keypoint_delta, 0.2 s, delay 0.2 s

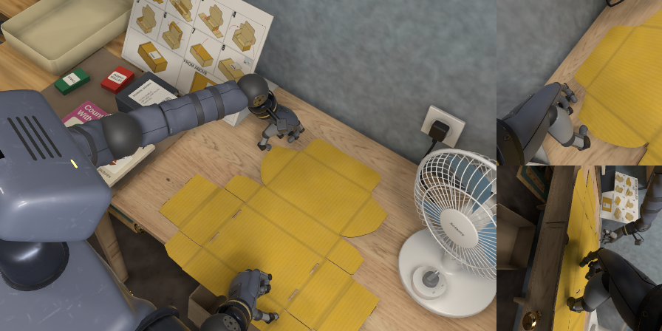R 44 1103 481, 65 74 20, -28 -1 96, 47, tips 12 5 123, 15 89 124, 6 44 75, -10 40 66, -21 39 60. L 83 1101 882, -14 98 -14, -84 -19 -50, 33, tips 16 -13 110, 16 -80 111, 6 -44 74, -10 -40 66, -21 -39 60. Base. Camera 1116, 0 80 60, 100 -1 0

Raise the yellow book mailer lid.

R501510501501500493499502501t505501500i505503501m500500500r500500499l500500500 L500512500500499499500499499t500500500i500500500m500500500r500500500l500500500 B500500500
